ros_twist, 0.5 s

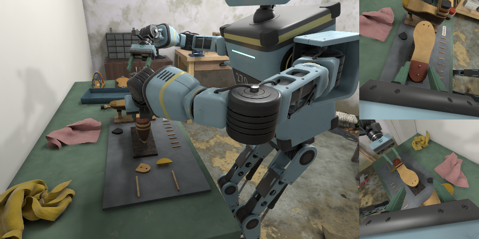R 523 -247 275, 37 65 -66, 87 -49 -1, 71. L 530 26 165, 1 -64 -77, -100 -2 1, 46. Base. Camera 574 749 501, -22 -87 -44, -97 24 1

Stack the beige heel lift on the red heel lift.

right_twist: {linear: {x: 0.000, y: 0.000, z: 0.000}, angular: {x: 0.00, y: 0.00, z: 0.00}}
right_gripper: {position: 0.071}
left_twist: {linear: {x: 0.000, y: 0.000, z: 0.000}, angular: {x: 0.00, y: 0.00, z: 0.00}}
left_gripper: {position: 0.061}
cmd_vel: {linear: {x: 0.000, y: 0.000}, angular: {z: 0.000}}
